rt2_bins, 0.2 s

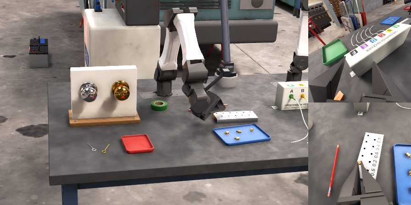R 335 -161 864, -21 65 -73, 95 30 0, 8. L 274 364 933, 79 -49 -37, -61 -68 -41, 75. Camera 1931 -910 1603, -88 27 -39, 28 96 3

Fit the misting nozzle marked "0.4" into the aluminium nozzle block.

0 129 128 125 127 133 124 255 128 128 128 128 128 128 0
